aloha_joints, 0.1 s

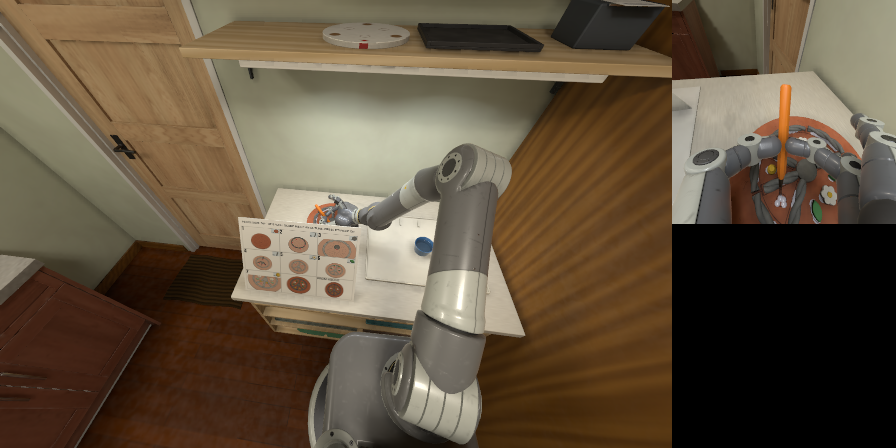R joints 14 54 25 108 90 39 -87, 666 278 952, 37 78 -51, 92 -38 9, 4, tips 0 -15 158, 30 95 176, 0 12 160, -30 95 176. Torso joints 839. Base. Camera 16 164 1703, 63 6 -77, 10 -100 0
[0.237, 0.940, 0.435, 1.880, 1.578, 0.684, -1.527, 0.02, 0.000, -0.015, 0.158, 0.030, 0.095, 0.176, 0.000, 0.012, 0.160, -0.030, 0.095, 0.176, 0.839, 0.000, 0.000, 0.000]

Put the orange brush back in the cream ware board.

[0.246, 0.896, 0.432, 1.872, 1.512, 0.691, -1.438, 0.00, 0.000, -0.003, 0.150, 0.030, 0.096, 0.176, 0.000, -0.007, 0.149, -0.030, 0.095, 0.176, 0.839, 0.000, 0.000, 0.000]
